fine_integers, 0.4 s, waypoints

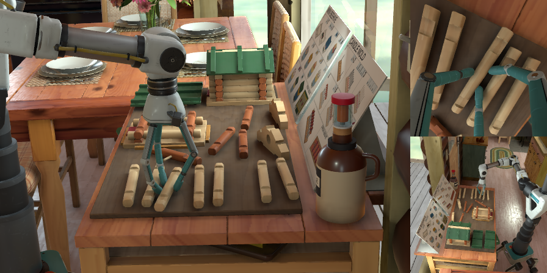R 295 -588 29, -1 0 -100, -85 52 1, 31, tips 0 -15 201, 21 14 199, -22 14 199. Base. Camera -116 -1828 620, 35 87 -35, 92 -39 -4
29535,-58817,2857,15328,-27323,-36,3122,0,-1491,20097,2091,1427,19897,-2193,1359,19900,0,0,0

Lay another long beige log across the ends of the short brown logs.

29704,-58378,5809,16488,-26724,-14,1584,0,-497,19805,1819,458,19777,-1981,491,19805,-2,1,0
